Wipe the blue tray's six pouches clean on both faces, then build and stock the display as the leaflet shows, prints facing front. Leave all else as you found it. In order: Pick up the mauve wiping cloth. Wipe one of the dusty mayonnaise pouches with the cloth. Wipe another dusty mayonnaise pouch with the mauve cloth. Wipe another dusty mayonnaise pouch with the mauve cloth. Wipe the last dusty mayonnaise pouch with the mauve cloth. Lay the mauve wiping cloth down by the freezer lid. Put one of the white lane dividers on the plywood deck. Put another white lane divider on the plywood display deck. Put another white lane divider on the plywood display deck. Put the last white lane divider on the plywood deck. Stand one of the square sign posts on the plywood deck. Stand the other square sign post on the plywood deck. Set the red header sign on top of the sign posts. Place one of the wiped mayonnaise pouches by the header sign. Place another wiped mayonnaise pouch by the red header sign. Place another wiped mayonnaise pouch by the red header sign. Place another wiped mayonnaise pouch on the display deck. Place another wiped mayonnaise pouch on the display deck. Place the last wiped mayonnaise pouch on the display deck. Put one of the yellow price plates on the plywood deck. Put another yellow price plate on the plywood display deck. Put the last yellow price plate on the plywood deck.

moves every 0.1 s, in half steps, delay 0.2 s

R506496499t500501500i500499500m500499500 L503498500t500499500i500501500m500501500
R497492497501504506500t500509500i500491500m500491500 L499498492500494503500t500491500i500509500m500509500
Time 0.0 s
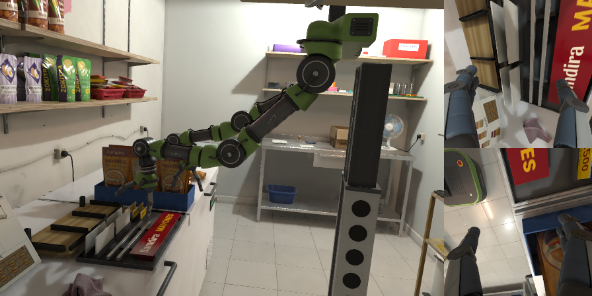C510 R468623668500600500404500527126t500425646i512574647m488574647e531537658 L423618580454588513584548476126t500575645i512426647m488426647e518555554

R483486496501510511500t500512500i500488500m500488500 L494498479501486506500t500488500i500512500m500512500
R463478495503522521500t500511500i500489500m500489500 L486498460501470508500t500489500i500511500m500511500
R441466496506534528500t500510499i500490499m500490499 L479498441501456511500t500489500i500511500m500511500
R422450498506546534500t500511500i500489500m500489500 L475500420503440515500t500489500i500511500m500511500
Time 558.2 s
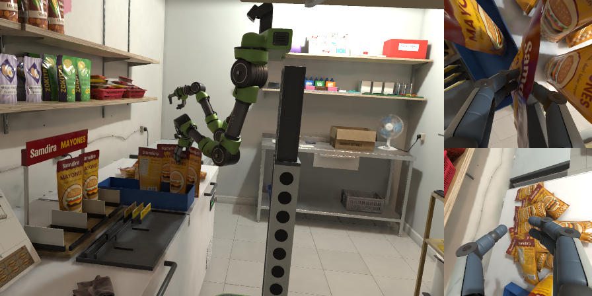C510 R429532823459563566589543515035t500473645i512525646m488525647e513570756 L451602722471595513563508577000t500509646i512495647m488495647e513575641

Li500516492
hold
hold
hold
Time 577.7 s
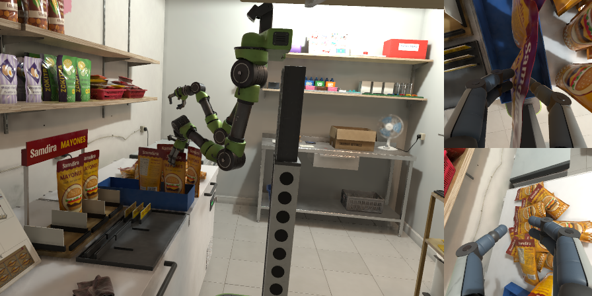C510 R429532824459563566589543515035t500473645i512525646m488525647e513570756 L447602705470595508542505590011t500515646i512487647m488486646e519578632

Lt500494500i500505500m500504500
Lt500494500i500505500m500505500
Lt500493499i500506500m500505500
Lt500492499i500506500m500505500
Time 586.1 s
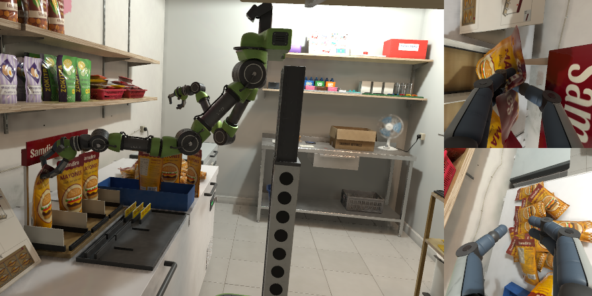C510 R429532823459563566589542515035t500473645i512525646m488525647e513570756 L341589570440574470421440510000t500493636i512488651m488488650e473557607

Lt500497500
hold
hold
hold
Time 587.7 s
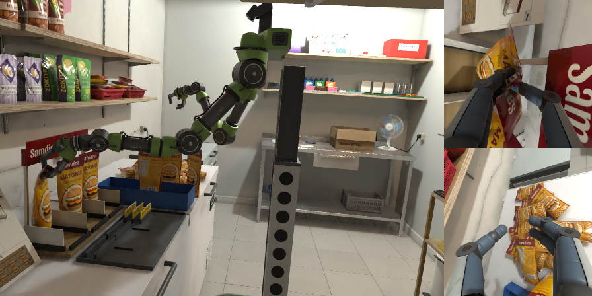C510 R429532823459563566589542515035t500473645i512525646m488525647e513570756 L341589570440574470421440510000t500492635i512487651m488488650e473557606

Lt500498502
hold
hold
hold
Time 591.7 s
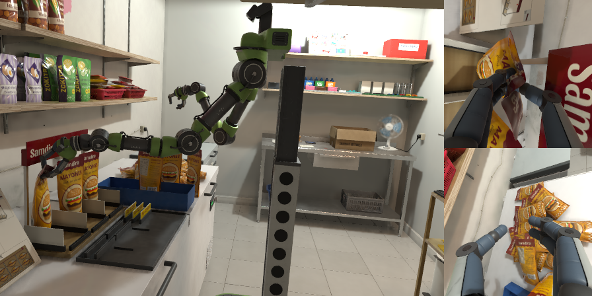C510 R429532823459563566589542515035t500473645i512525646m488525647e513570756 L341589570440574470421440510000t500494637i512488651m488488650e473557607

hold
hold
hold
hold
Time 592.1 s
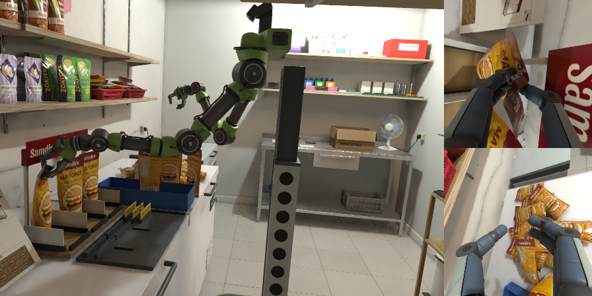C510 R429532823459563566589542515035t500473645i512525646m488525647e513570756 L341589570440574470421440510000t500494637i512487651m488489649e473557606

hold
hold
hold
hold
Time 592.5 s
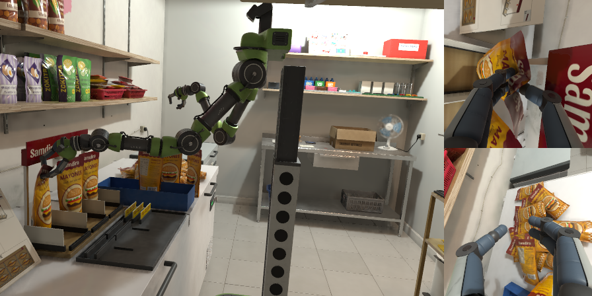C510 R429532823459563566589542515035t500473645i512525646m488525647e513570756 L341589570440574470421440510000t500495637i512487651m488488649e473557607

hold
hold
hold
hold
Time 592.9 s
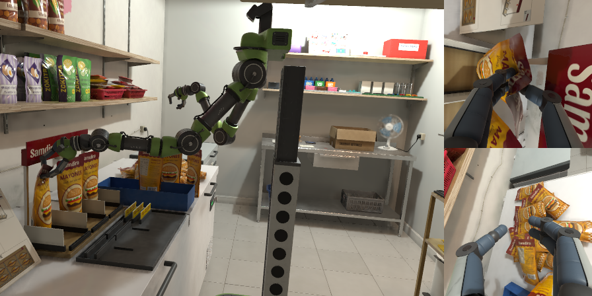C510 R429532823459563566589542515035t500473645i512525646m488525647e513570756 L341589570440574470421440510000t500495638i512488651m488488649e473557607

hold
hold
Lt500492496
hold
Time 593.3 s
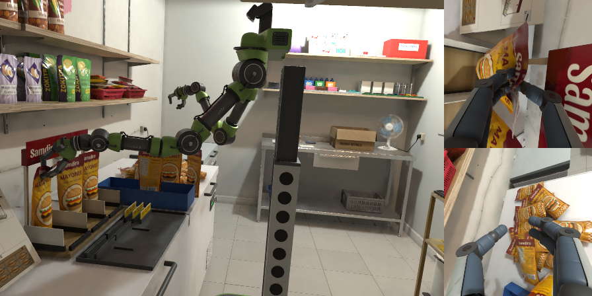C510 R429532823459563566589543515035t500473645i512525646m488525647e513570756 L341589570440574470421440510000t500497640i512489651m488489649e473557607

Lm500522490
hold
L502500501
L503510500
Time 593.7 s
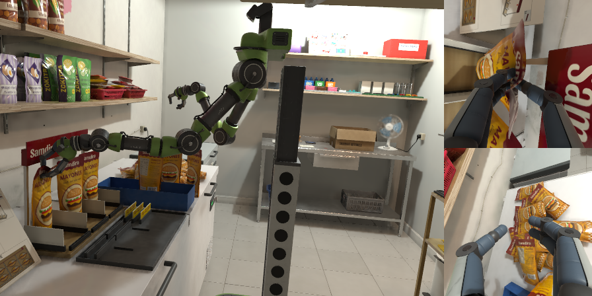C510 R429532823459563566589542515035t500473645i512525646m488525647e513570756 L341589570440574470421440510000t500499641i512490650m488490649e473557607

L503516500
hold
Lt500486492i500524488
L503500500
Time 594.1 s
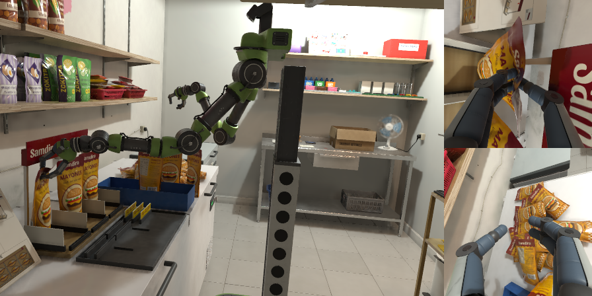C510 R429532823459563566589543515035t500473645i512525646m488525647e513570756 L341591570440574470421440510000t500503643i512491649m488493648e473557606

hold
hold
hold
hold
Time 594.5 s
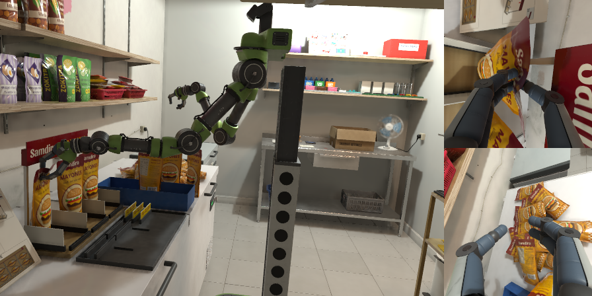C510 R429532823459563566589543515035t500473645i512525646m488525647e513570756 L341591570440574470421440510000t500503643i512491650m488492648e473557606

Lt500486493
hold
hold
hold
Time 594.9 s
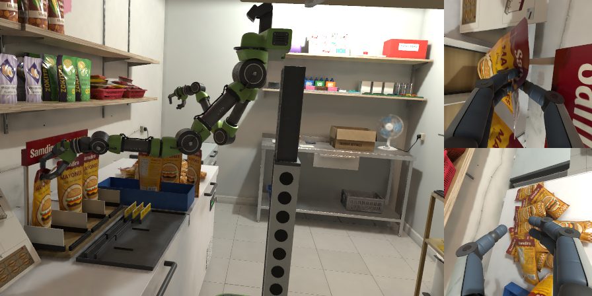C510 R429532823459563566589543515035t500473645i512525646m488525647e513570756 L341591570440574470421440510000t500502642i512492649m488492648e473557606

hold
hold
hold
hold
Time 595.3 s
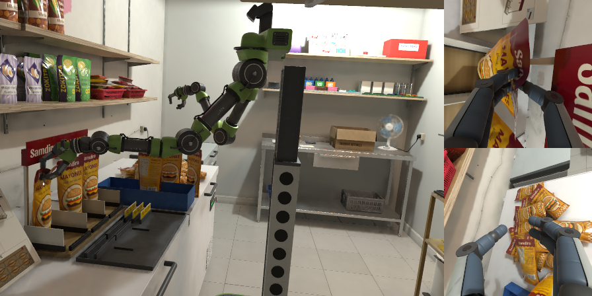C510 R429532823459563566589543515035t500473645i512525646m488525647e513570756 L341591570440574470421440510000t500501641i512492650m488492649e473557606

hold
hold
hold
hold
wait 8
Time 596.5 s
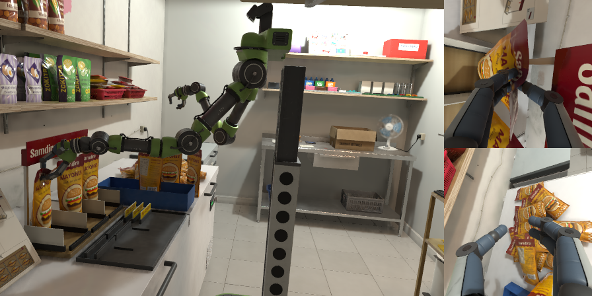C510 R429532823459563566589543515035t500473645i512525646m488525647e513570756 L341591570440574470421440510000t500499640i512492650m488491649e473557606

hold
hold
hold
hold
hold
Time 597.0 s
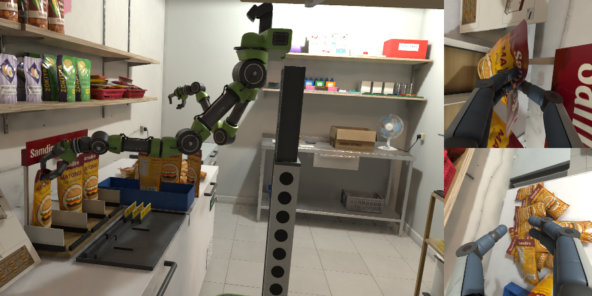C510 R429532823459563566589543515035t500473645i512525646m488525647e513570756 L341591570440574470421440510000t500500641i512492650m488490649e473557606

hold
hold
hold
hold
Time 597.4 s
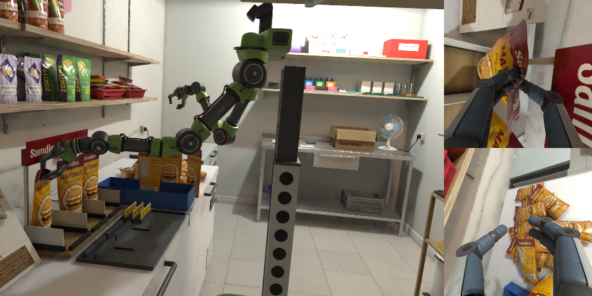C510 R429532823459563566589543515035t500473645i512525646m488525647e513570756 L341591570440574470421440510000t500501642i512493649m488490649e473557606

hold
hold
hold
hold
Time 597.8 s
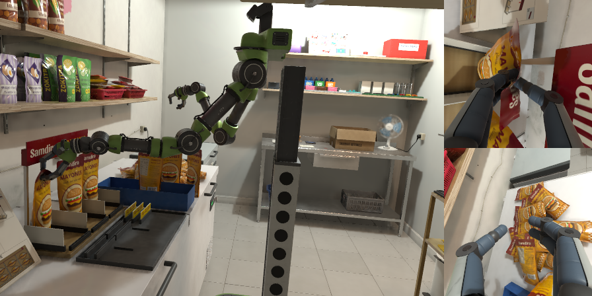C510 R429532823459563566589543515035t500473645i512525646m488525647e513570756 L341591570440574470421440510000t500501642i512493649m488489649e473557606

hold
hold
hold
hold
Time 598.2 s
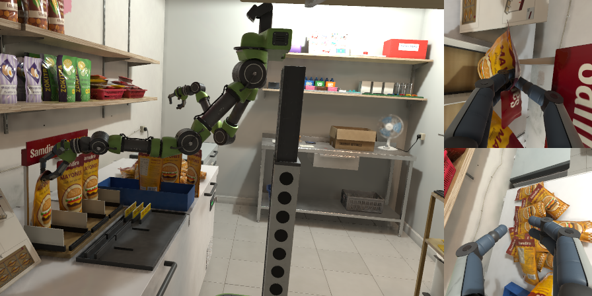C510 R429532823459563566589543515035t500473645i512525646m488525647e513570756 L341591570440574470421440510000t500502642i512493649m488489649e473557606

hold
L501504498
Lt500490494i500516491m500516492
Lt500503499i500501496m500502496
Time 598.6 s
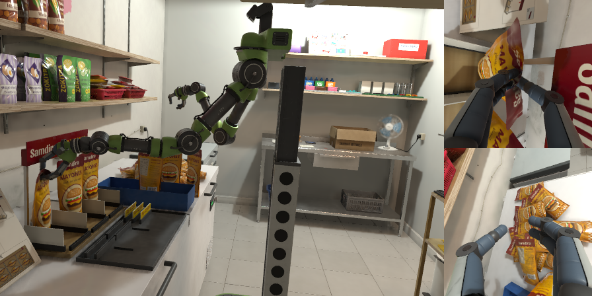C510 R429532823459563566589543515035t500473645i512525646m488525647e513570756 L341591570440574470421440510000t500503643i512493649m488491648e473557606

Lt500516501i500486498m500489499
Lt500519502i500484499m500485500
Lt500519503i500482500m500483501
L502500501t500509501i500486500m500487500
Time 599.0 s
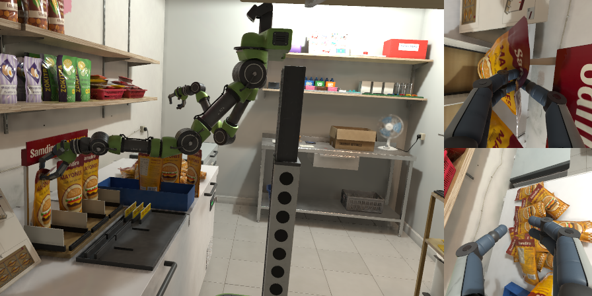C510 R429532823459563566589543515035t500473645i512525646m488525647e513570756 L341592570440574470421440510007t500513644i512489646m488488646e473557606

Lt500502500i500489500m500490500
Li500492500
Lm500497500
Li500496501m500500501
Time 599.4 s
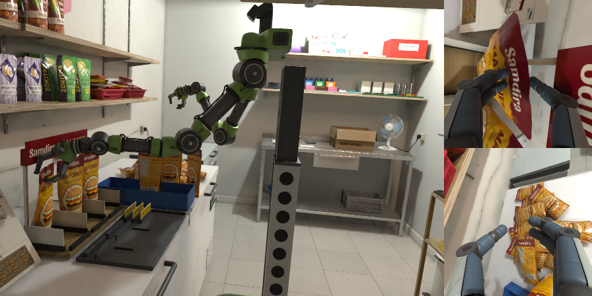C510 R429532823459563566589543515035t500473645i512525646m488525647e513570756 L341591570440574470421440510034t500525646i512475646m488472646e472557606

Li500497501m500502500
Li500498501m500504500
Li500499502m500505500
Li500500502m500505500
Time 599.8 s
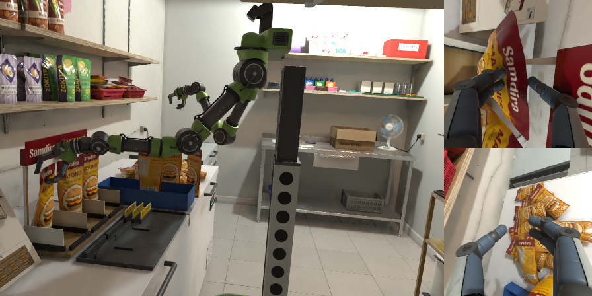C510 R429532823459563566589543515035t500473645i512525646m488525647e513570756 L341591570440574470421440510035t500525645i512473645m488471647e472557606

Lm500505500
Li500499502m500505500
Lm500505500
hold
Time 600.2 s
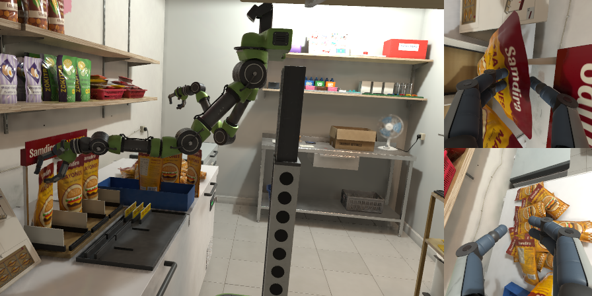C510 R429532823459563566589543515035t500473645i512525646m488525647e513570756 L341592570440574470421440510032t500525645i512476646m488475647e472557607

Lm500504499
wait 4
Li500495501
hold
hold
Li500495501
hold
Li500495501
hold
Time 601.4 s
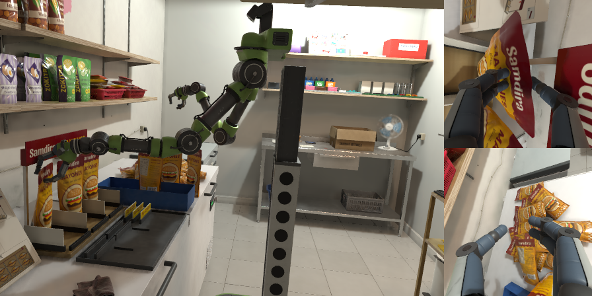C510 R429532823459563566589543515035t500473645i512525646m488525647e513570756 L341592570440574470421440510031t500525645i512477647m488477647e472557606

Li500495501m500502499
hold
Li500495501
hold
Lm500503499
Li500495501
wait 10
Li500496501
hold
Lm500502500
hold
Li500496502
hold
L503504500500500497500t500498499i500501500
L504510498501498493500t500494499i500504499m500505499
L504518498499498489500t500498500i500502500m500502500
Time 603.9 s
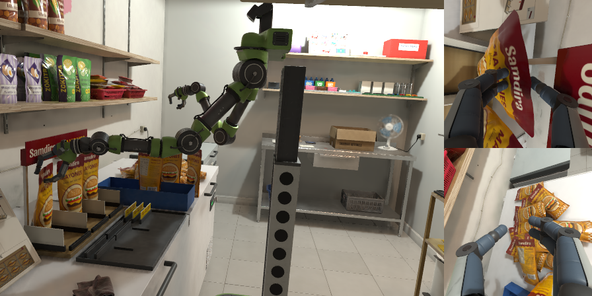C510 R429532823459563566589543515035t500473645i512525646m488525647e513570756 L341592570440574470420440510030t500524645i512477647m488477647e472557607

L505522497499498486500t500500501i500499501m500500501
L507522498498498483500t500502501i500496502m500498501
L507522498500498484500i500494501
L507520498500498487500i500492502
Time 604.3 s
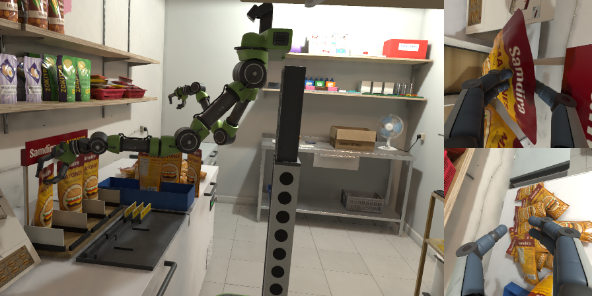C510 R429532823459563566589543515035t500473645i512525646m488525647e513570756 L342594570446578468416446510024t500522645i512483645m488479647e471555606

L505516497i500491502m500499500
Li500491502
hold
Lt500495500i500503501m500505500
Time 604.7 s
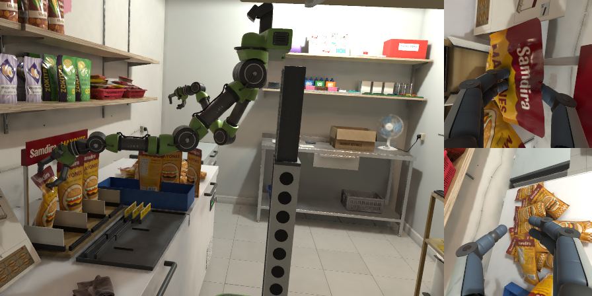C510 R429532823459563566589543515035t500473645i512525646m488525647e513570756 L343597570451581468413451509028t500523646i512478646m488478646e469554606

Li500504500m500505500
Lt500494500i500505500
Lt500494500i500505500m500505500
Lt500494499i500504500m500505500
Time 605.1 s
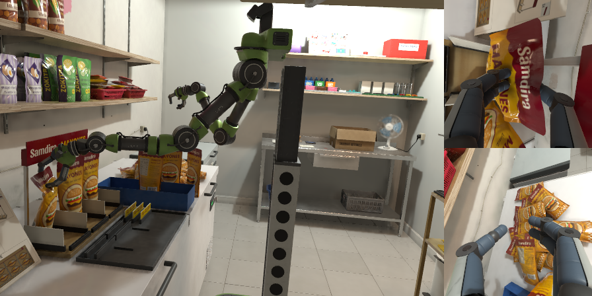C510 R429532823459563566589543515035t500473645i512525646m488525647e513570756 L343597570451581468413452509021t500519646i512482646m488481646e469554606

Lt500494499i500504500
Lt500494499i500504500m500504500
Lt500495500i500504501m500504501
Lt500495500i500504500
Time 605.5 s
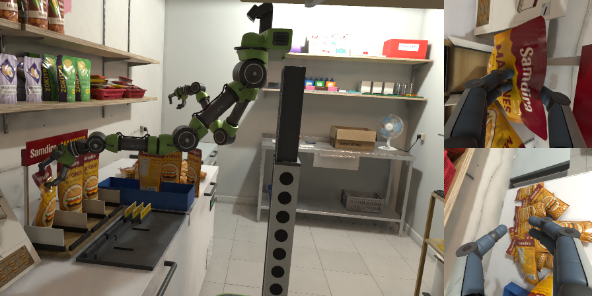C510 R429532823459563566589543515035t500473645i512525646m488525647e513570756 L343597570451581468413451509010t500513645i512486646m488486646e469554606

Lt500495500i500505500m500504501
Lt500494500i500506500m500505500
Lt500494500m500505500
Lt500493500i500506500m500505500
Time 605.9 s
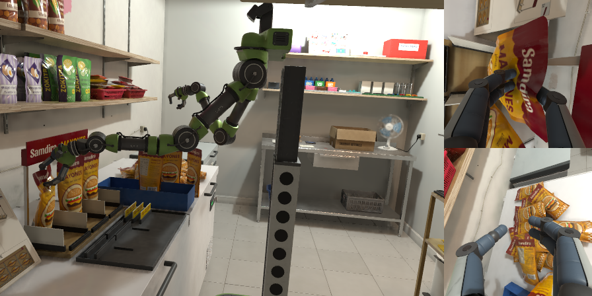C510 R429532823459563566589543515035t500473645i512525646m488525647e513570756 L343597570451581468413451509001t500509646i512491647m488490647e469554606

Lt500499499i500507499m500505500
Li500508499m500506500
Lm500507499
Lm500507499
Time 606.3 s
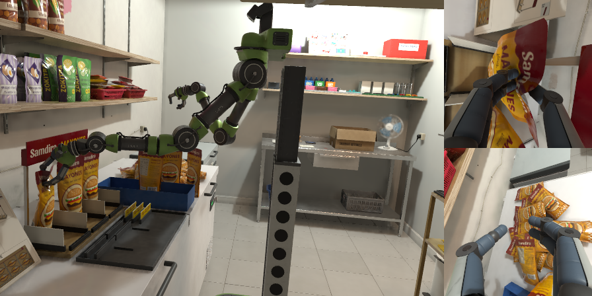C510 R429532823459563566589543515035t500473645i512525646m488525647e513570756 L343597570451581468413451509000t500509647i512494648m488493647e469554606

Lt500488495i500507496m500506496
Lt500481491i500512493m500511494
Lt500475487i500517490m500515491
L501498498498502499500
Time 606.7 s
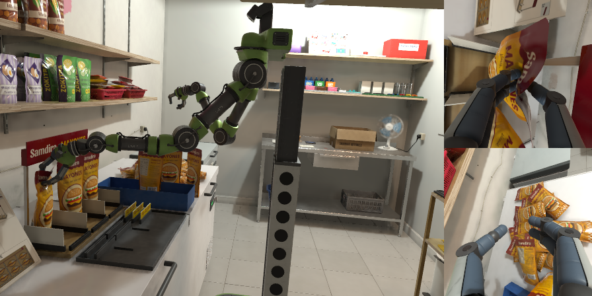C510 R429532823459563566589543515035t500473645i512525646m488525647e513570756 L343597570451581468413451509000t500509646i512496648m488495647e469554606

L501492498498506499500
L500484497500510497500i500518490
L501480496501514498500
L501478496501514498500
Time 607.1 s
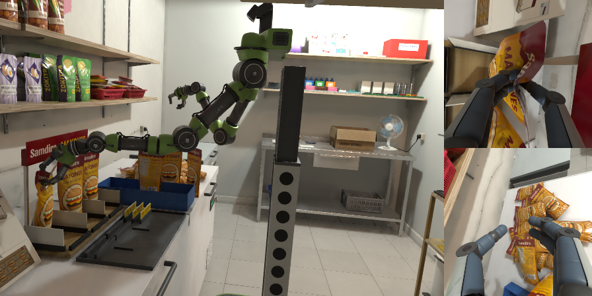C510 R429532823459563566589543515035t500473645i512525646m488525647e513570756 L343596570451581469413452511000t500509646i512496647m488495646e469554606

L501478498500514500500
L500480500500512500500
hold
hold
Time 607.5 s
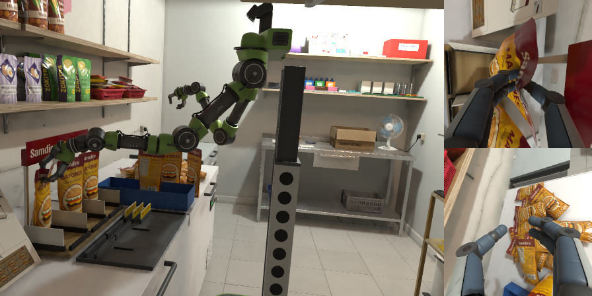C510 R429532823459563566589543515035t500473645i512525646m488525647e513570756 L343593569450582473414453519000t500508646i512495647m488494647e470554605

L503492500
hold
hold
L503500500
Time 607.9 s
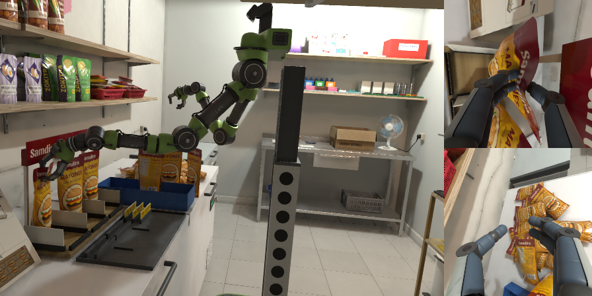C510 R429532823459563566589543515035t500473645i512525646m488525647e513570756 L342593569449582473414453520000t500508646i512494647m488494647e470554604

L503506500
L503514500
L503518500
L503518500
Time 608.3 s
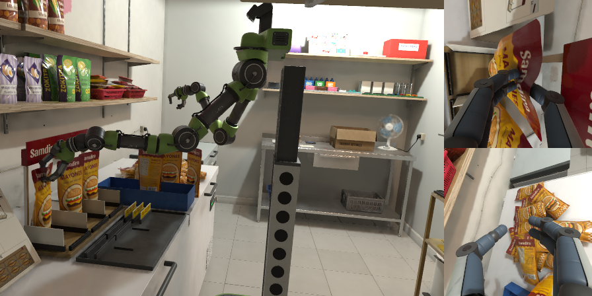C510 R429532823459563566589543515035t500473645i512525646m488525647e513570756 L342594569449582473414453519000t500506645i512493648m488493647e470554604

hold
hold
hold
hold
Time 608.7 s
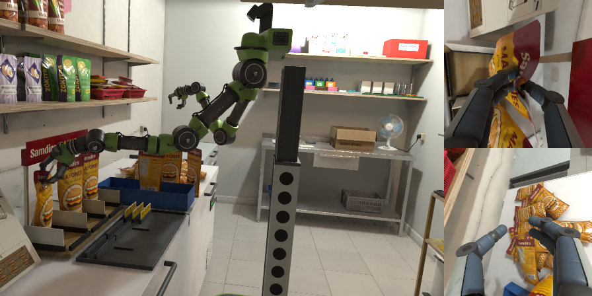C510 R429532823459563566589543515035t500473645i512525646m488525647e513570756 L343596569449582473414453519000t500507645i512494648m488494647e470554604

hold
hold
L503508500
L503512500
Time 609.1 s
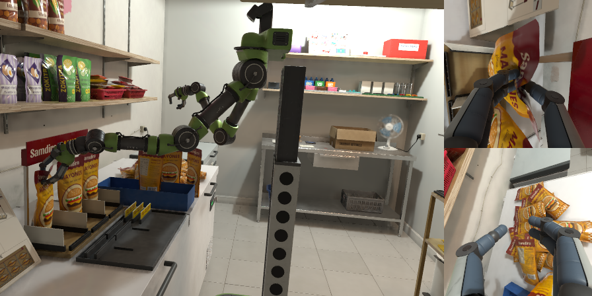C510 R429532823459563566589543515035t500473645i512525646m488525647e513570756 L342596569449582473414453519000t500507646i512495647m488494647e470554604

L503512500
hold
Lt500481490
hold
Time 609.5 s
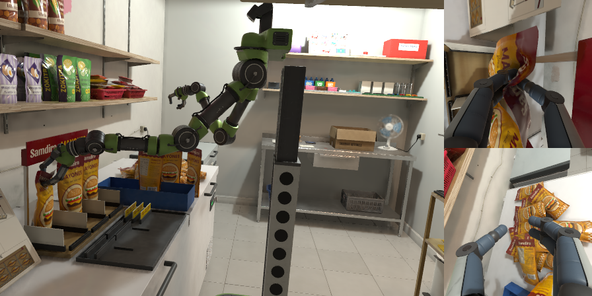C510 R429532823459563566589543515035t500473645i512525646m488525647e513570756 L343597569449582473414453519000t500503643i512492649m488492647e469554604

Lt500485493i500523488
Lt500490496
Lt500494499
Lm500525489
